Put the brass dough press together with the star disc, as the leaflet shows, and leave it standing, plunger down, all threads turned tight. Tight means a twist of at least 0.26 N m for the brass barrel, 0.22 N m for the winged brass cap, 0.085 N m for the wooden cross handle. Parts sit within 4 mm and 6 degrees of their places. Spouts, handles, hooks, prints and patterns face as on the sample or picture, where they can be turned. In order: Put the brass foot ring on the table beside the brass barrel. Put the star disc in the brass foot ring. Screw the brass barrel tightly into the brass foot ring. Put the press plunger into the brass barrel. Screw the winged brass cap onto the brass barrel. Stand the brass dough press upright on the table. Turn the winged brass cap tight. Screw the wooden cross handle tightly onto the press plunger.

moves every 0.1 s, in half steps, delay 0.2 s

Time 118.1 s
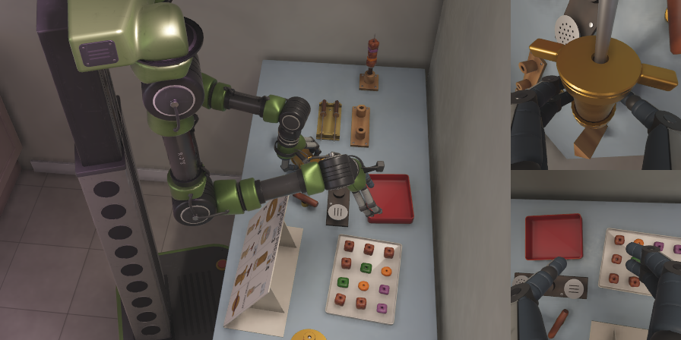C550 R561867535550587501502500400074t500454645i512545647m488545646e448824503 L518894592543587525428549451049t500533645i512467647m488467647e425824611

L477488505469482475500
L477490505471482475500
L477490505471482475500
L477490503471482477500
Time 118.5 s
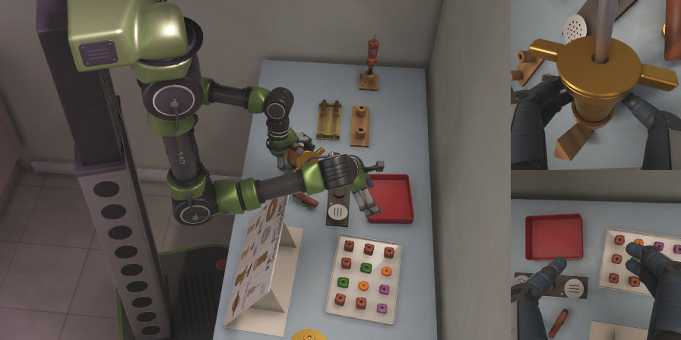C550 R560867535550587501502500400074t500454645i512545647m488545646e448824503 L515893593551585516440548437049t500533645i512467647m488467647e413823614

L477492503469482477500
L477492503469482475500
L477494505469482475500
L477492505471482475500
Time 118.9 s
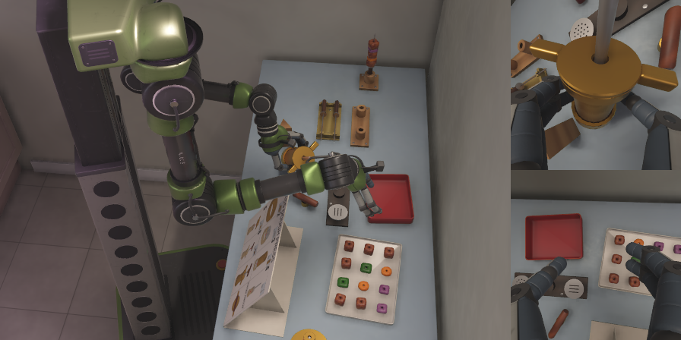C550 R560867535550587501502500400074t500454645i512545647m488545646e448824503 L512893593560579508454543423049t500533645i512467647m488467647e402821614

L477494505471482477500
L477494503471482477500
L479496503469482475500
L479498503469480475500
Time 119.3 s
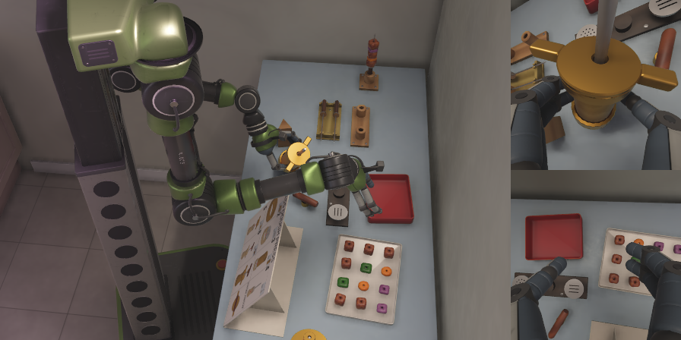C550 R560867535550587501502500400074t500454645i512545647m488545646e448824503 L509892594570571502468534412049t500533645i512467647m488467647e393818612

L479498505471480475500
L479498505471482477500
L479500503471482477500
L483500503471482477500
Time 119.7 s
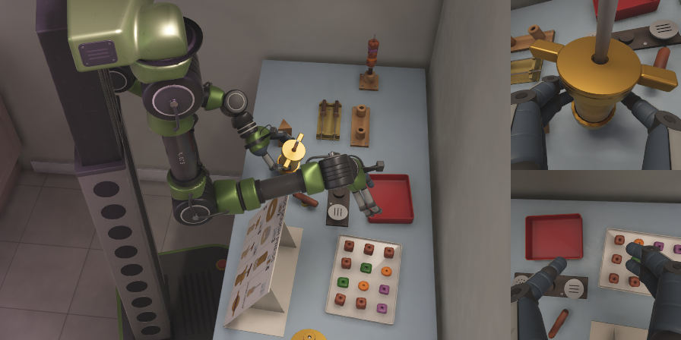C550 R560867535550587501502500400074t500454645i512545647m488545646e448824503 L507893594580561499483521404049t500533645i512467647m488467647e388816610

L486502502473484478500
L488500502477486480500
L490498500484490485500
L492496501491494491500
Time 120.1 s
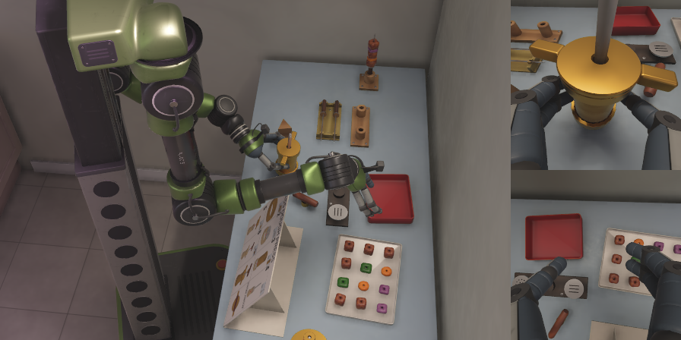C550 R560867535550587501502500400074t500454645i512545647m488545646e448824503 L504894595587549498495504400049t500533645i512467647m488467647e386816607

hold
hold
hold
hold
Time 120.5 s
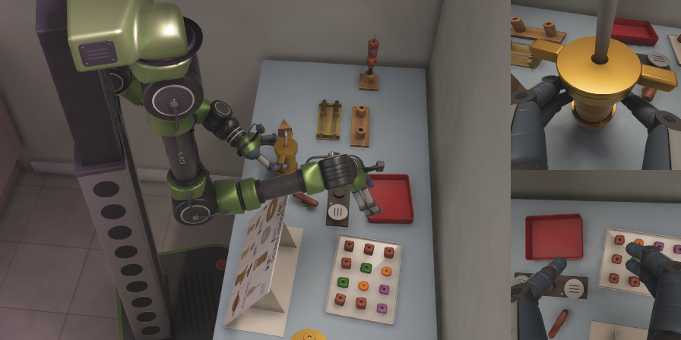C550 R561867535550587501502500400074t500454645i512545647m488545646e448824503 L504894595589545499498501400049t500533645i512467647m488467647e386816607

hold
L498492498
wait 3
L496504499498500500500
L496514499
L496520499500500502500
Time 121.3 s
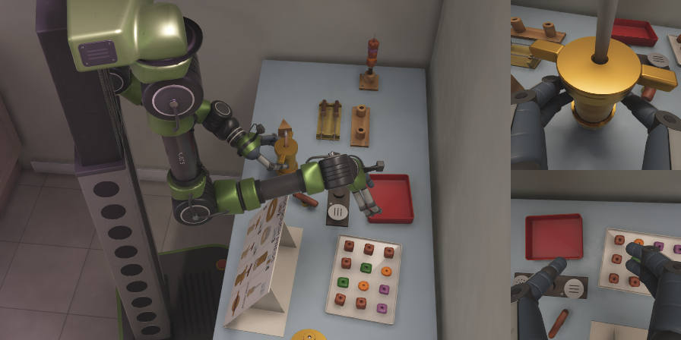C550 R561867535550587501502500400074t500454645i512545647m488545646e448824503 L504894595589545499498501400049t500533645i512467647m488467647e387816607

L496518499500500502500
L498514500
L496510499
L496504499
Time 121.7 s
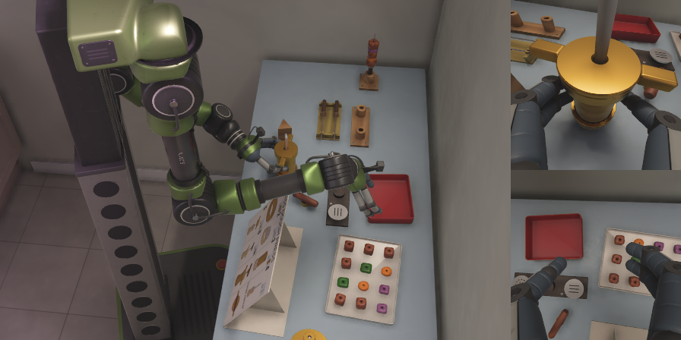C550 R561867535550587501502500400074t500454645i512545647m488545646e448824503 L504898595589546498498500400049t500533645i512467647m488467647e389817607

hold
hold
hold
L498502500t500474492i500522494m500521494
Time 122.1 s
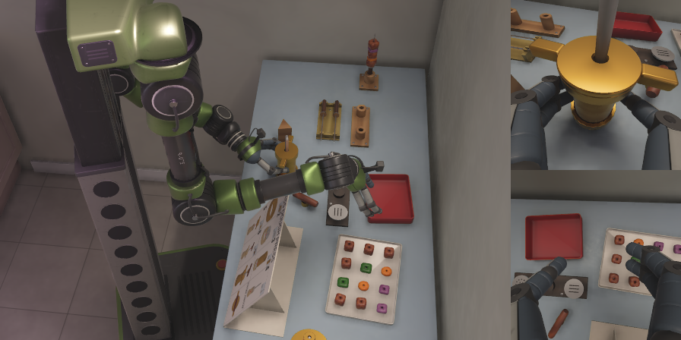C550 R560867535550587501502500400074t500454645i512545647m488545646e448824503 L504899595589546498498500400049t500533645i512467647m488467647e390817607

L498500498t500491498i500508499m500508499
L498498498t500501500i500499500m500499500
L494496499t500502500i500498500m500498500
L478492501t500503500i500498500m500498500
L456482499500498500500t500504500i500497500m500497500
L427466499499496504500t500513501i500488500m500489500
